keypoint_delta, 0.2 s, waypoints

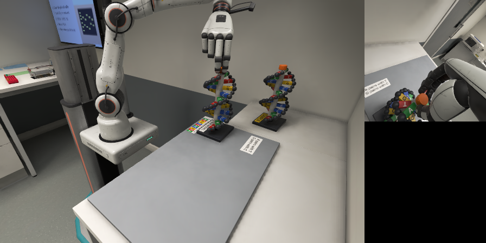R 151 169 738, 0 100 0, -21 0 -98, 25, tips 20 42 177, 33 88 178, 8 88 177, -14 61 80, -31 59 72. Base. Camera 1373, 0 48 88, 100 1 0

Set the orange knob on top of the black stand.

R500502501486500505513500494t500499500i500501500m500502500r500500500l501500501 B500500500
